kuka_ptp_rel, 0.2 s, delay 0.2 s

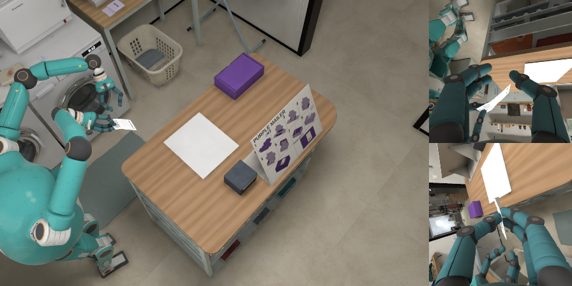R joints 136 12 -98 87 86 -94 -63, 461 77 1122, 68 -38 -62, -62 15 -77, 0, tips 0 -5 144, 12 6 146, -12 8 148. L joints 106 63 -98 69 -36 77 7, 536 199 1071, -10 -53 -84, 98 -20 0, 30, tips 0 24 145, 12 -23 146, -12 -23 146. Torso joints 484. Base. Camera 268 -955 2575, 29 39 -87, 76 -65 -4

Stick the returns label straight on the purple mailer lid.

R: PTP_REL {A1 0.08, A2 0.07, A3 0.05, A4 0.22, A5 0.04, A6 -0.06, A7 0.16}
R: GRIP(0.1)
L: PTP_REL {A1 0.10, A2 0.17, A3 -0.01, A4 0.34, A5 -0.05, A6 -0.13, A7 0.14}
L: GRIP(30.1)
SET_base({forward 0.7, left 22.9, turn_left -3.57})
